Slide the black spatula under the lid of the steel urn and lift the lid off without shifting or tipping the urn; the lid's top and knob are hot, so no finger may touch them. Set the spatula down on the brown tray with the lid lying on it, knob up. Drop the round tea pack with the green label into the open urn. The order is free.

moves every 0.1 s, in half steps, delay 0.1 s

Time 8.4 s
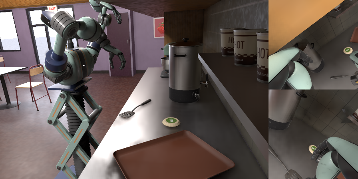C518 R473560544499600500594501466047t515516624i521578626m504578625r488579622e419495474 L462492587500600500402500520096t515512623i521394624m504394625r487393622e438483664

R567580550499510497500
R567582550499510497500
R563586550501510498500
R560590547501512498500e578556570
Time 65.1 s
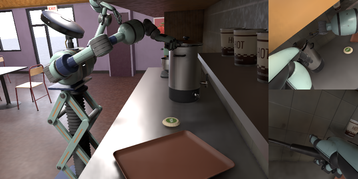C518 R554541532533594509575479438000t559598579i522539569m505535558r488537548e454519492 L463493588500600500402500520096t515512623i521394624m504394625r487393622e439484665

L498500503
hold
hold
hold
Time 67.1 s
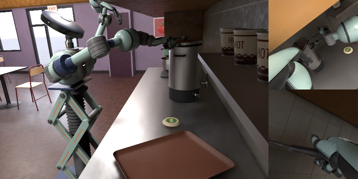C518 R556538528566575490560441446000t555600578i522537567m505535555r488538547e451520486 L463493588500600500402500520096t515512623i521394624m504394625r487393622e439484666

R498496506i500502494
R501498510
R501496510
R499496509
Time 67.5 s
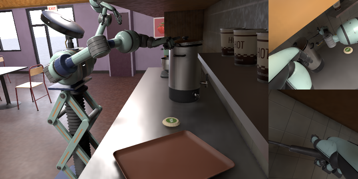C518 R557538529569571488557436448000t555600578i522536566m505535555r488538547e452520487 L463493588500600500402500520096t515512623i521394624m504394625r487393622e439484666

R499496509
R499498512
R494498501 L496500502
hold
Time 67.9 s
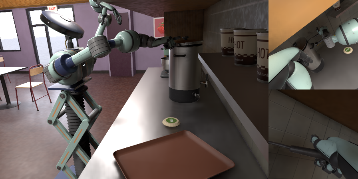C518 R557538530570571488556436448000t555600578i522536566m505535555r488538547e452521488 L462493587500600500402500520096t515512623i521394624m504394625r487393622e439484665

hold
R494496501
hold
hold
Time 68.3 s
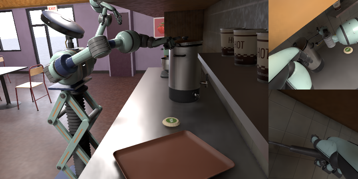C518 R557538530570571488557436448000t555600578i522536566m505535555r488538547e452521487 L463493588500600500402500520096t515512623i521394624m504394625r487393622e439484666

hold
R495498497507500500500
R494500494511498502500
R493500496513498502500 L496498499
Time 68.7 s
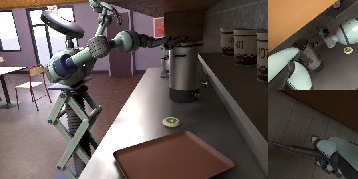C518 R557538530569572489557437447000t555600578i522536566m505535555r488538547e452521487 L463493588500600500402500520096t515512623i521394624m504394625r487393622e439484666

R493502500514500500500
hold
R494498501508500498500
hold
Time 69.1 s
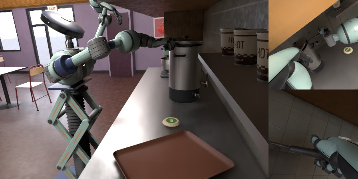C518 R557539529567574493559441444000t555600578i522536566m505535555r488538547e452522485 L463493588500600500402500520096t515512623i521394624m504394625r487393622e439484666

Ri501503494
hold
hold
R494494501
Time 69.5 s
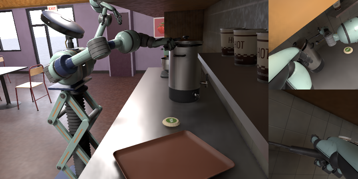C518 R557539529567574494559442444000t555600578i522536566m505535555r488538547e452522485 L463493588500600500402500520096t515512623i521394624m504394625r487393622e439484666

hold
hold
R496494499
hold
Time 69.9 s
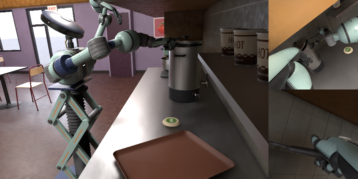C518 R557539529567574494559442444000t555600578i522536566m505535555r488538547e452522485 L463493588500600500402500520096t515512623i521394624m504394625r487393622e439484666

hold
hold
R495496504
R497496508
R499496512
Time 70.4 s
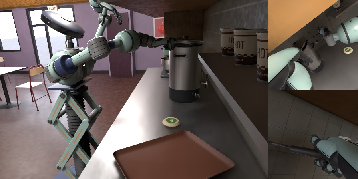C518 R557539530567574494559442444000t555600578i522536566m505535555r488538547e452522485 L463493588500600500402500520096t515512623i521394624m504394625r487393622e439484666

R502496511
R501496510
R501496510504500498500
R501496510
